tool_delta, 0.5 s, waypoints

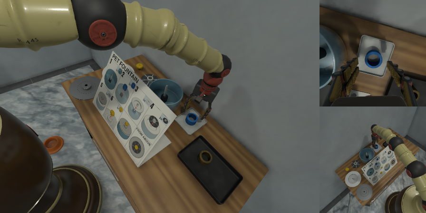R 249 602 446, -1 100 -1, 84 0 -55, 78. Base. Camera 687, 10 79 61, 99 -12 0

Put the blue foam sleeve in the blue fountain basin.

R500502514500501500500 B500500500
